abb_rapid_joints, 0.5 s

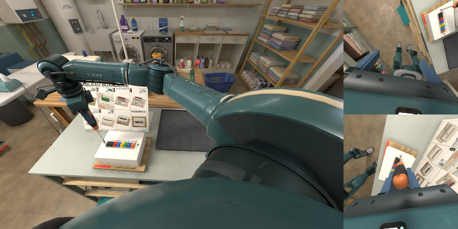R joints 84 13 -78 64 -100 97 -27, 566 -66 269, 1 1 -100, 97 -24 0, 32. L joints 121 45 -86 115 -58 104 -105, 341 161 462, 0 1 -100, 0 -100 -1, 109. Torso joints 494. Base. Head -45 44. Camera 87 -58 625, 51 -51 -70, -71 -71 0
T_ROB_R: MoveAbsJ [84.3,13.2,-77.7,63.7,-99.9,96.7,-26.7], vmax, fine, tool0;
T_ROB_R: g_MoveTo 32.3;
T_ROB_L: MoveAbsJ [121.1,45.1,-85.8,115.1,-58.3,103.8,-105.2], vmax, fine, tool0;
T_ROB_L: g_MoveTo 109.4;
Set_torso [494.0];
Set_base [0.0,0.0,0.0];
Set_head [-45.1,44.3];

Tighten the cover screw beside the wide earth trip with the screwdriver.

T_ROB_R: MoveAbsJ [86.1,12.2,-80.6,60.9,-97.3,95.2,-93.5], vmax, fine, tool0;
T_ROB_R: g_MoveTo 0.0;
